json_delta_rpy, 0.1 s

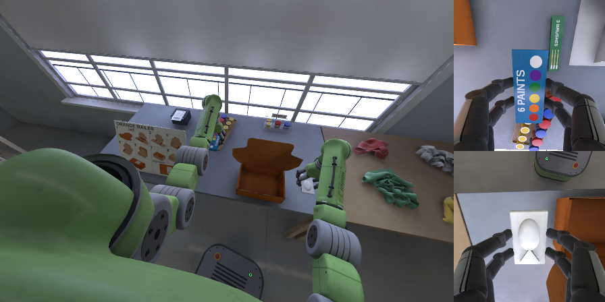R 569 -186 925, 1 -1 -100, -22 98 -1, 53, tips 18 -34 147, 18 34 146, -18 34 146, -18 -35 146. L 623 342 934, 0 0 -100, -21 98 0, 44, tips 18 30 146, 18 -30 146, -18 -30 146, -18 30 146. Base. Camera 103 32 1598, 56 25 -79, 41 -91 0

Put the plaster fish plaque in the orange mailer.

{"right": {"position": {"x": -3.7, "y": 22.4, "z": -1.9}, "rotation": {"roll": 0.1, "pitch": 0.1, "yaw": -0.3}, "grip": 0.30}, "left": {"position": {"x": 0.3, "y": 0.1, "z": -0.3}, "grip": 0.24}}
